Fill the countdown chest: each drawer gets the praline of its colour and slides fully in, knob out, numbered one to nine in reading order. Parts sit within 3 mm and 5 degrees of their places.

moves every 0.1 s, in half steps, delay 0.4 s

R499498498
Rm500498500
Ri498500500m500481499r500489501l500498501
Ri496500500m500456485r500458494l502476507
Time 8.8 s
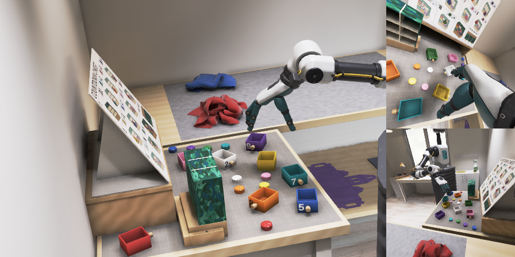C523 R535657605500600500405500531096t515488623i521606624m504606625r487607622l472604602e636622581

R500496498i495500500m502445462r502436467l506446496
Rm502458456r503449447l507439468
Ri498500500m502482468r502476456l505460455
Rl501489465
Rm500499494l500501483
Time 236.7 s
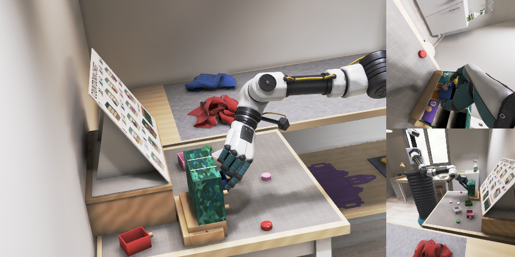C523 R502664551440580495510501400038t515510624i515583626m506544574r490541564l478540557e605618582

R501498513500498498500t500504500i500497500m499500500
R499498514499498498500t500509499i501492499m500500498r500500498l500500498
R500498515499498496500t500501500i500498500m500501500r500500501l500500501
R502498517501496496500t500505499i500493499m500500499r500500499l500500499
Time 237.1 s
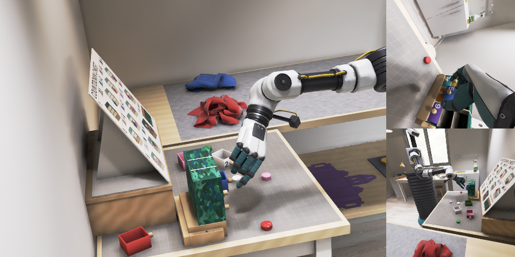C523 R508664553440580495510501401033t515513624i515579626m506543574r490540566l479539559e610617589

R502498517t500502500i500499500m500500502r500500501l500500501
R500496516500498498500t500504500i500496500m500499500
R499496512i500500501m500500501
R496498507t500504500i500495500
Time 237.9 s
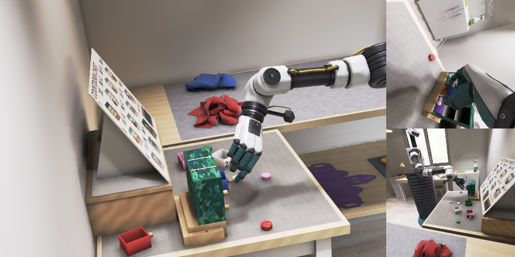C523 R506665559443582493513501401021t515522624i515572626m506543574r490540566l478539559e607615588

R492496498500500500500
R492496500
R490494499
R490496498
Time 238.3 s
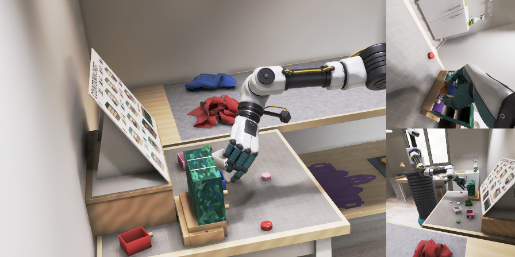C523 R504665559444582492514500401022t515521624i515572625m506544574r490540566l478539559e604614584

R493496496
R493496494
R495496495
R497496495
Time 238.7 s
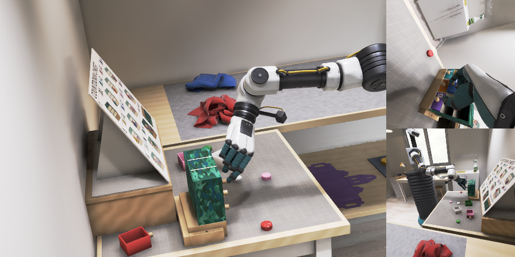C523 R501665559444582492514500401022t515521624i515572625m506544574r490540566l478539559e601613581

hold
R500494498
Ri499501500
hold
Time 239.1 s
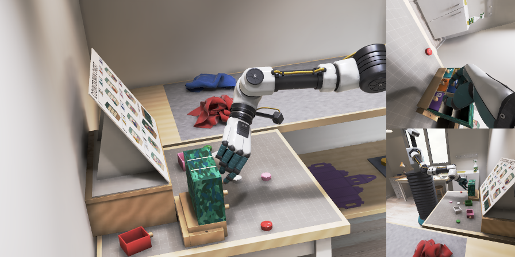C523 R500665558444582492514500401022t515521624i516572625m506544574r490540566l478539559e599613578

hold
R510492501i498501500
R520490503500502500500
R534490511501506496500
R544490521500510492500i501500500
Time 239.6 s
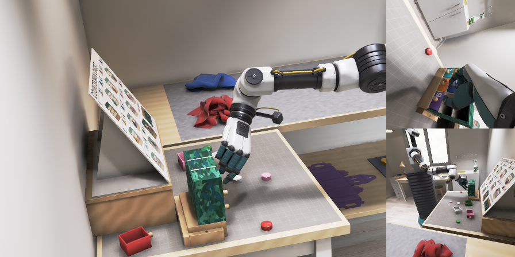C523 R500665558444582492514500401022t515521624i516572625m506544574r490540566l478539559e599613578

R546494532500518485500
R539502541501524480500
R534508546500528475500
R531508547498530475500
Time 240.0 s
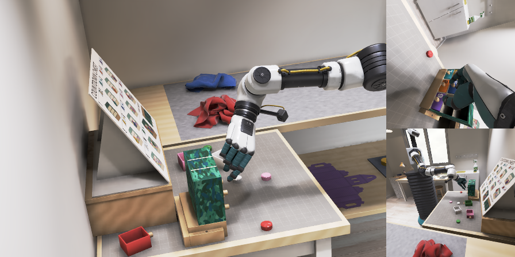C523 R505664561446584495510500401022t515521624i514573625m506544574r490540566l478539559e605614587

R531508549496530474500
R532510551496530474500
R532510553496532474500
R532508551494532476500
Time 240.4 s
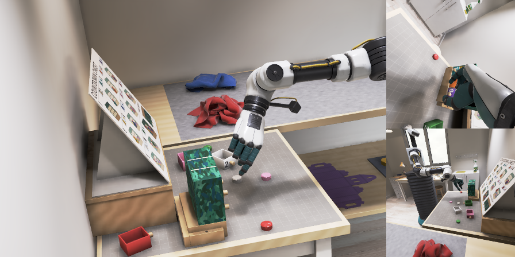C523 R512666570460592503491500400022t515521624i515573625m506544574r490540566l478539559e610611596

R532508551492532475500
R532510551491530477500
R530510551491528477500
R529508549491526479500
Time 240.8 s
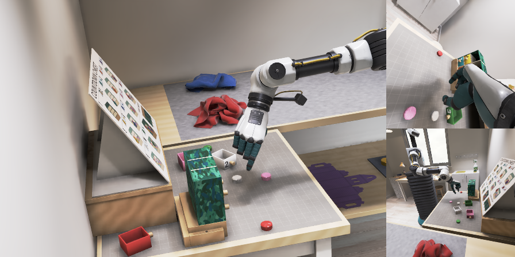C523 R520669583481598507466500406022t515521624i515573625m506544574r490540566l478539559e613607602

R524506535491522485500
R517502523494514490500
R510500511497508495500
hold
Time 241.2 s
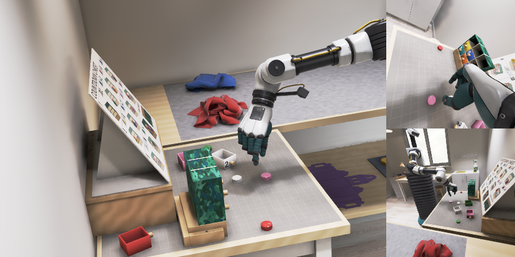C523 R526672593497600502449500414022t515521624i515573625m506544574r490540566l478539559e615602605

hold
hold
hold
hold
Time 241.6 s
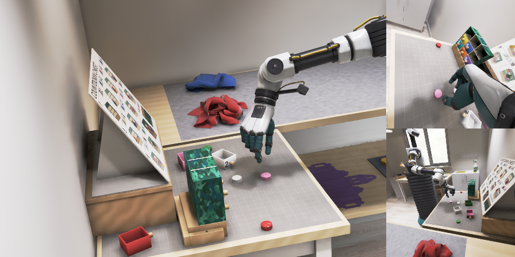C523 R528673595500600500444500417022t515521624i515573625m506544574r490540566l478539559e615601607

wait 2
R507508498
R508524500500498500500
R510544501
R508554500
R508552500
R504538499502500500500
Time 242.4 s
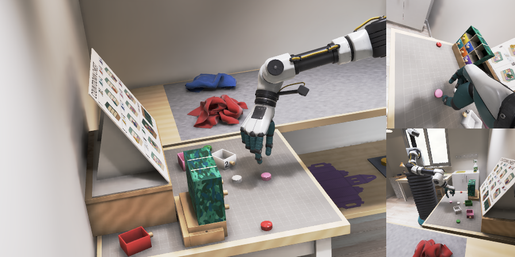C523 R528676595500600500445500417022t515521624i515573625m506544574r490540566l478539559e615603605

R505522497
R505512497
hold
hold
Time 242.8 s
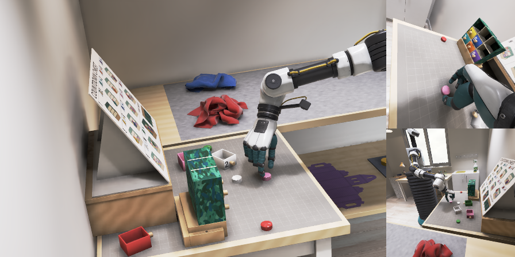C523 R529686596500600500445500416022t515521624i515573625m506544574r490540566l478539559e613610599

hold
Rt500504500i500496500
hold
Rt500504500i500495500
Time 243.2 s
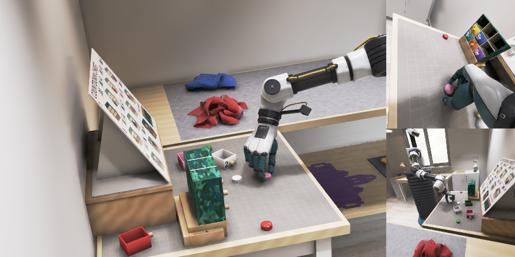C523 R529688596500600500445500416022t515521624i515572625m506544574r490540566l478539559e612611598

Rt500503500i500495500
Rt500503500
Rt500503500i500496500
Rt500501500i500498500
Rt500503500i500496499m500500498r500500498l500500499
Rt500503499m500500497r500500497l501500497
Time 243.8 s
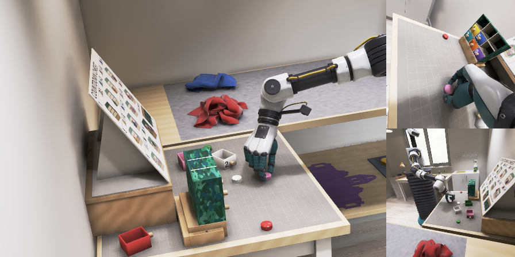C523 R529688596500600500445500416014t515526624i516566626m506544574r490540566l478539559e612611598

Rt500505499i500494499m500500497
Ri500495499m500500497r500500497
R503496497m500500497r500501498l500501498
hold
R503494497
R505486497
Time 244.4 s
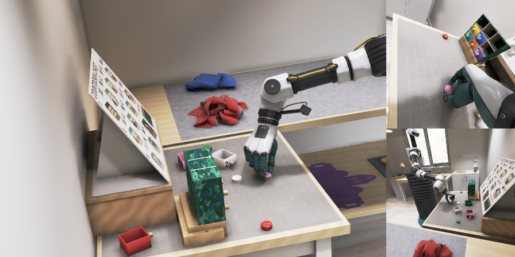C523 R529688596500600500445500416013t515526624i515565626m506544570r490540562l479539556e612611598

R502476499
R502454499
R500432492
R494422476498498500500
R484424457498496500500
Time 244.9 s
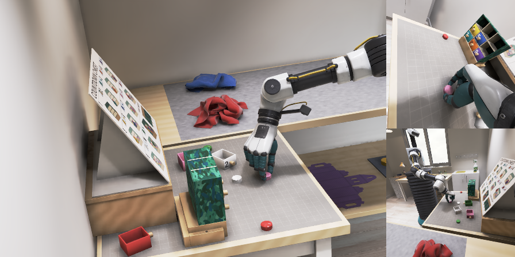C523 R529687595500600500445500416013t515526624i515565626m506544569r490541561l479540555e613610599

R474436438500496500500
R468450430500494500500
R474464440
R482476456500496500500
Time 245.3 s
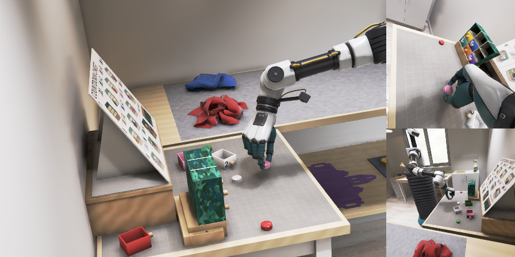C523 R527672591500600500446500416013t515526624i515565626m506544569r490541561l479540555e614603605

R493486480
R500494492
hold
hold
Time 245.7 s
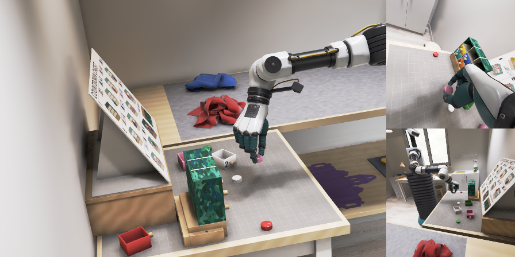C523 R522665581500600500449500414013t515526624i515565626m506544569r490541561l479540555e611606600

hold
B500499500
B499496501
B498492503
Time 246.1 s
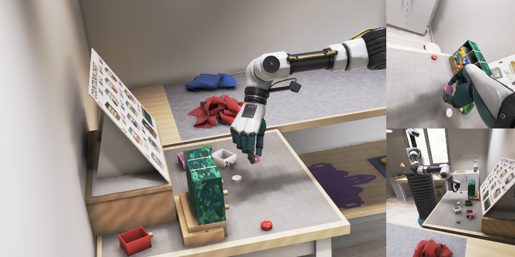C523 R521665579500600500449500414013t515526624i515565626m506544569r490541561l479540555e610607599

B497487504
B496482505
B495478507
B494474508
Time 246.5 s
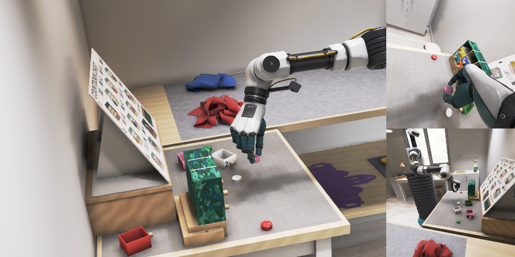C523 R520665579500600500450500414013t515526624i515565626m506544569r490541561l479540555e609607600

B493470509
B493467510
B492464511
B492462512
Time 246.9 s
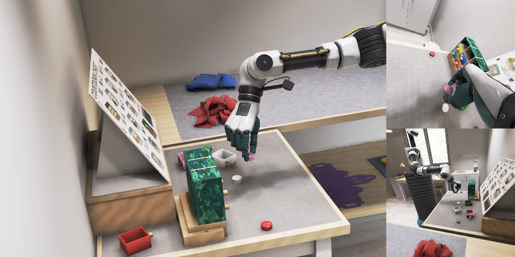C523 R515665586500600500452500412013t515526624i515565626m506544569r490541561l479540555e605607607

B491459513
B491457513
B490456513
B490456513
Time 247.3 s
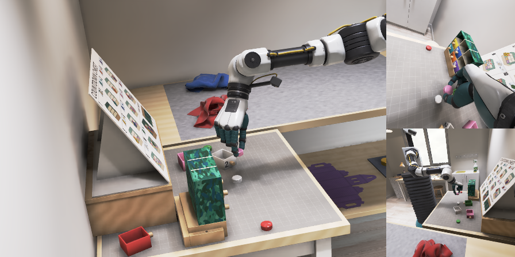C523 R508665595500600500455500411013t515526624i515565626m506544569r490541561l479540555e597607618

B490456514
B491455514
B491456513
B491458513
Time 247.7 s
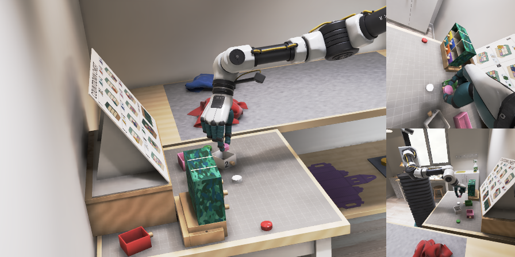C523 R499665605500600500458500409013t515526624i515565626m506544569r490541561l479540555e586607632

R502496499 B491460513
B491462512
B492464510
B493467510
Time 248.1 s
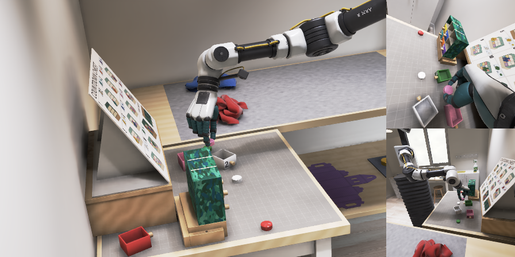C523 R489665615500600500461500408013t515526624i515565626m506544569r490541561l479540555e575607646

Rt499505499r500500499 B494471509
B494475508
B495478506
B496483505
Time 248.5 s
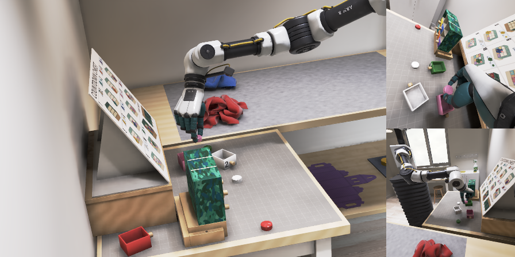C523 R480665624500600500465500406013t515526624i515565626m506544569r490541561l479540555e566607657

B497487504
B498492503
hold
hold
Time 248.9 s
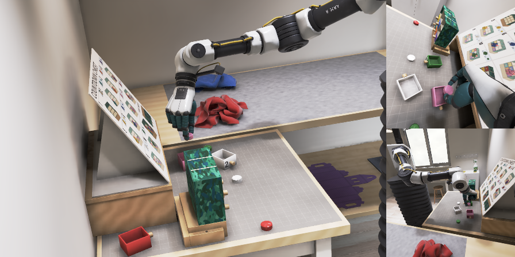C523 R475665628500600500466500406013t514526624i515565626m506544569r490541561l479540555e560607664

hold
hold
hold
hold
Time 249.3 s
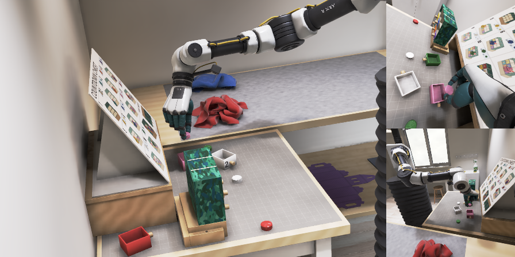C523 R475665629500600500467500406013t514526624i515565626m506544569r490541561l479540555e559607665

hold
R502510499
R503524497
R501546496
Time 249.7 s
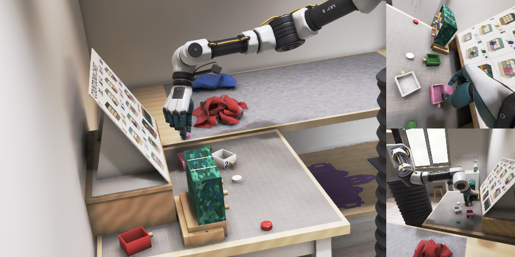C523 R475665629500600500467500406013t514526624i515565626m506544569r490541561l479540555e558607665

R497558497t502505499
R499556496
R501544496
R504530499
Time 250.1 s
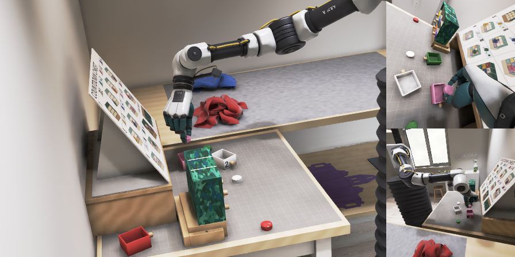C523 R474670629500600500466500406013t514526624i515565626m506544569r490541561l479540555e558610662

R504518499
R504510499
R504506501t500503499i501497499
Rt500501500i500499500
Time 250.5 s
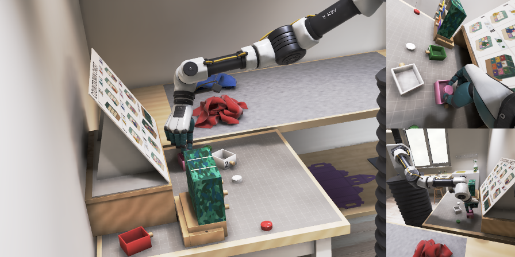C523 R474681628500600500467500406013t515526624i515565626m506544569r490541561l479540555e557614654

Rt500499500i500501500
Rt500497500i500503500
Ri500503500
hold
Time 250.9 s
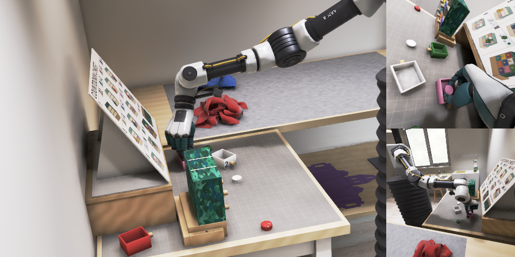C523 R474683628500600500467500406014t515526624i515565626m506544569r490541561l479540555e556614652

Rt501500500i499502500m500500501r500500501l500500501
Rt500501500i500502500
hold
Ri500501500
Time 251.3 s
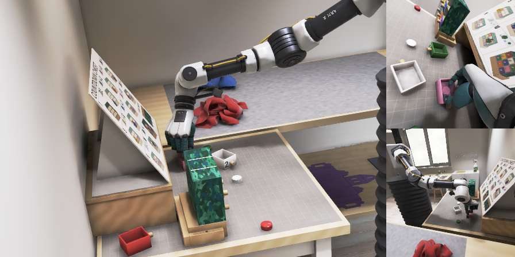C523 R474683628500600500467500406018t515524624i515568626m506544569r490541561l479540555e556614652

Rt500499500
Rt500499500
Rt500502500i500497499m500500504r500499504l500499504
Rt500504500i500495499m500500502r500500502l501499502
Rm500500499r499500500l501500500
hold
Rt500499500i500502500m500500503r500500502l500500502
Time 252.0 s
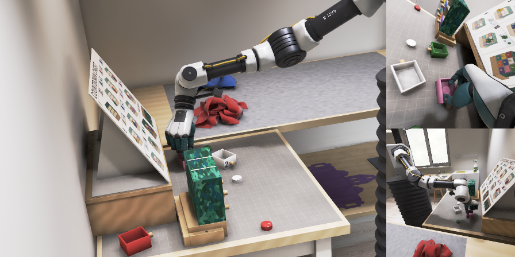C523 R474683628500600500467500406017t515524624i515570626m506544570r490541562l478540556e557614652

Ri500502501m500499504r500500502l500500502
Rr500500502
Rm500500501r500500501l500500501
R504490499m500501501
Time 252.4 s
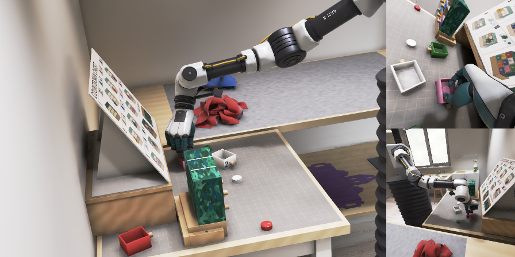C523 R474683628500600500467500406011t515528624i515565625m506544570r490541563l479540557e557614652

R504482499
R507474498500498500500
R511468499500496500500
R517472498500490500500
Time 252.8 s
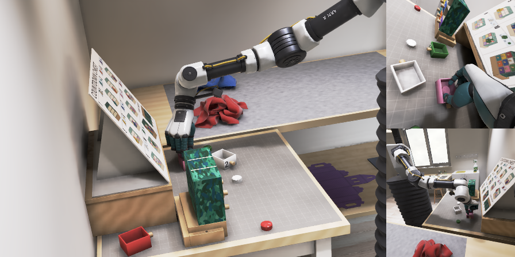C523 R474682628500600500466500406014t515527624i515567626m506543574r490541566l479539560e557614653

R519478499500486502500t500497501i500502500
R521486497500484500500
R523490498500482500500t500498500
R523492498500482500500t500496500i500504500
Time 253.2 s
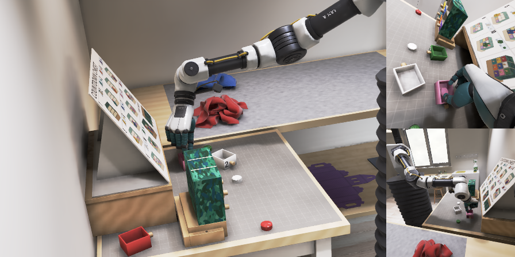C523 R475678628500600500470500405014t515527624i515567626m506543575r490541566l479539560e558613657

R523492498500482500500t500499500i500501500
R523492498500482500500t500495500i500506500
R524492496500482500500t500499500i499501500
R524492496500482500500t500493500i499507500
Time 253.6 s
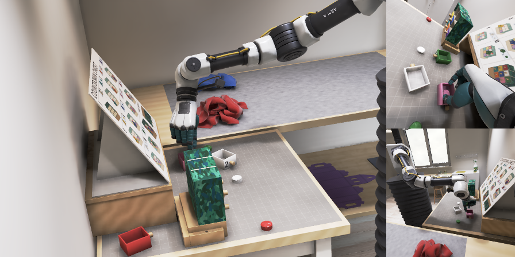C523 R480676628500600500483500401020t515523625i516571626m506544575r490541566l479539560e559612659

R523492498500482500500t500499500i500501500
R523492498500482500500t500493500i500507500
R521492497500482500500t500499500i500501500
R523492498500482500500t500492500i500507500
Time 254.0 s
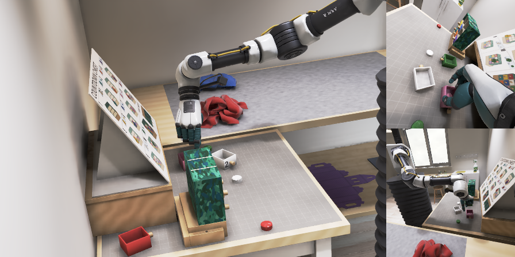C523 R484675627500600500496500400026t515518625i515575626m506544575r490541566l479539560e559612661

R523492498500482500500t500499500i500501500
R523492498500482498500t500492500i500508500
R521492497500482500500t500498500i500502500
R522492495500482500500t500492500i500508500
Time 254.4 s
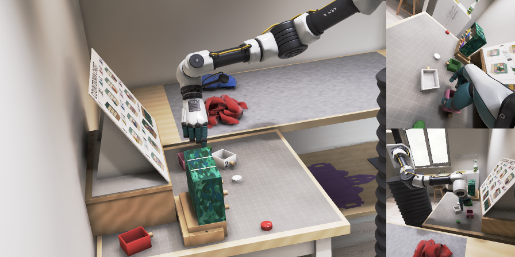C523 R487675627499600500508500400031t515515625i515579626m506544575r490541566l479539560e560611662

R523494498500482500500t500496500i500503500
R523494498500482500500t500492500i500507500
R523492498500482500500
R523492498500482500500t500493499i500507499
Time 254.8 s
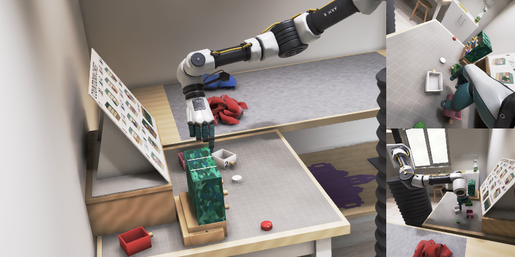C523 R491674626499600500520500402040t515509625i515585626m506544575r490541566l479539560e560611663

R523492498500482500500
R521492497500482498500t500494500i500506500
R521492497500482498500t500498500i500502500
R523494498500482500500t500495500i500504500
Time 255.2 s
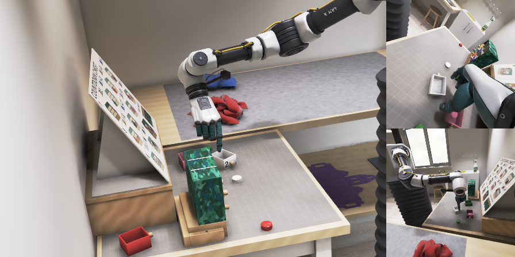C523 R495673626499600500533500406052t515501625i515592626m506544575r490541566l479539560e561610665

R523494498500482500500
R521492497500482500500t500494499i500506499
R519492497500484500500t500498500i500502500
R517494498500486500500t500495499i500505499
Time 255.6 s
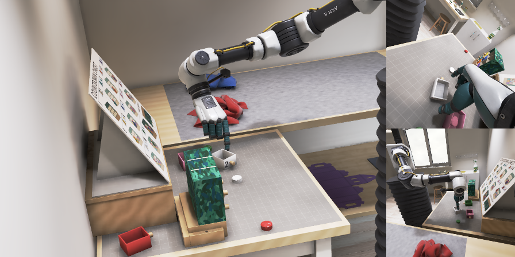C523 R499672626500600500545500411060t515496624i515597625m506544575r490541566l479539560e561610665

R513494497500490500500
R509496498
hold
hold
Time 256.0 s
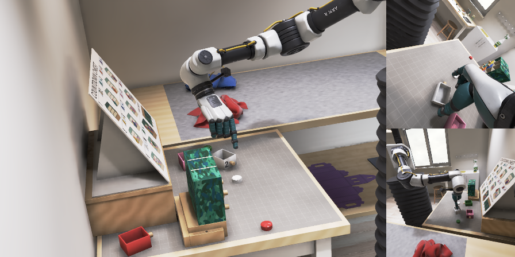C523 R503672625500600500555500416068t515490624i515603625m506544575r490541566l479539560e562610666

hold
R502496499
hold
hold
B500499501
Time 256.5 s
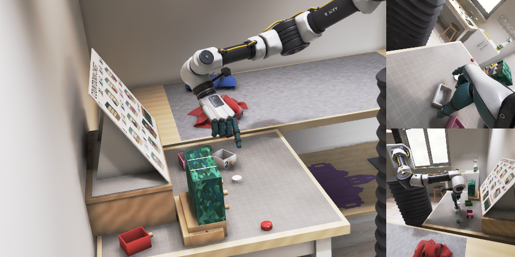C523 R504672625500600500557500418072t515488623i515606623m506544575r490541566l479539560e562610666

B499494506
B497486514
B495477524
B494470532
B494465537
B494463538
B494464537
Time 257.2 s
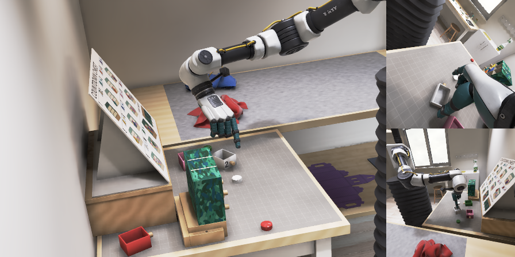C523 R500671624500600500560500420072t515488623i515606623m506544575r490541566l479539560e556610667

B494469532
B495476525
B497485516
hold
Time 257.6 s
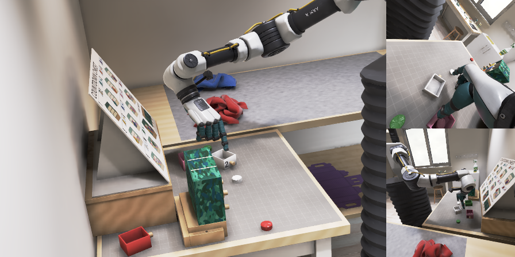C523 R490672621500600499567499426072t515488623i515606623m506544575r490541566l479539560e540610669

hold
hold
hold
hold
